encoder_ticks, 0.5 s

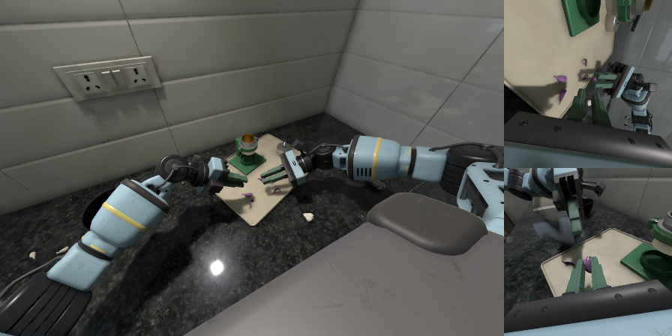R joints 80 70 -82 97 -22 41 -107, 497 -256 70, 28 89 -35, 96 -24 14, 13. L joints 80 3 -62 71 -86 59 32, 504 -172 92, -14 -85 -51, -17 -49 85, 14. Torso joints 439. Base. Head -27 45. Camera 168 -37 513, 63 -32 -71, -46 -89 0
2961,2841,1118,3150,1794,2511,833,13,2959,2083,1346,2853,1069,2716,2413,14,439,0,0,2048,1740,2560

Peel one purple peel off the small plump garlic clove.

2908,2789,1170,3074,1859,2633,689,11,2942,2038,1360,2785,1101,2700,2445,14,439,0,0,2048,1740,2560
